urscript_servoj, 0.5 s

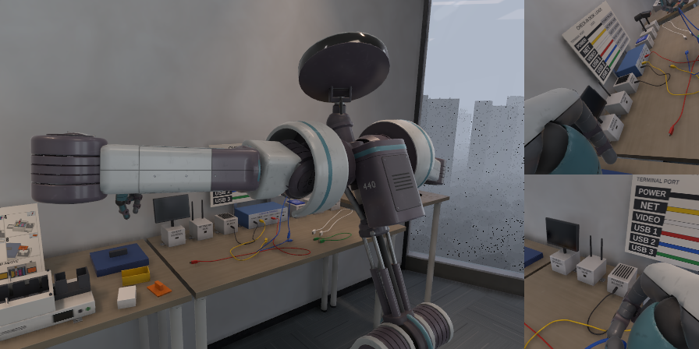R joints 65 72 -46 131 70 -52 54, 577 -186 1039, -8 46 -88, 98 20 1, 0, tips 24 48 133, 28 64 135, 9 56 79. L joints 43 96 -25 107 128 -48 -53, 598 486 1086, 15 -10 -98, -60 78 -17, 9, tips 21 -37 153, 23 -79 155, 9 -54 93. Torso joints 481. Base. Camera -573 737 1425, 81 -55 -18, -56 -83 0
servoj([1.1392, 1.2601, -0.8035, 2.2886, 1.2172, -0.9088, 0.9361]) # right
rq_move(255) # right
set_thumb([0.024, 0.048, 0.133]) # right
set_index([0.028, 0.064, 0.135]) # right
set_middle([0.009, 0.056, 0.079]) # right
servoj([0.7458, 1.6725, -0.4298, 1.8710, 2.2264, -0.8319, -0.9319]) # left
rq_move(236) # left
set_thumb([0.021, -0.037, 0.153]) # left
set_index([0.023, -0.079, 0.155]) # left
set_middle([0.009, -0.054, 0.093]) # left
set_torso([0.481])
set_base([0.000, 0.000, 0.0000])

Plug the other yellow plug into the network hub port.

servoj([1.1452, 1.2648, -0.7828, 2.0860, 1.3869, -0.8736, 0.6962]) # right
set_thumb([0.025, 0.055, 0.130]) # right
set_index([0.030, 0.058, 0.131]) # right
set_middle([0.009, 0.055, 0.079]) # right
servoj([0.7454, 1.6718, -0.4289, 1.8706, 2.2252, -0.8332, -0.9309]) # left
rq_move(235) # left
set_thumb([0.022, -0.037, 0.153]) # left
set_base([0.000, 0.000, 0.0001])
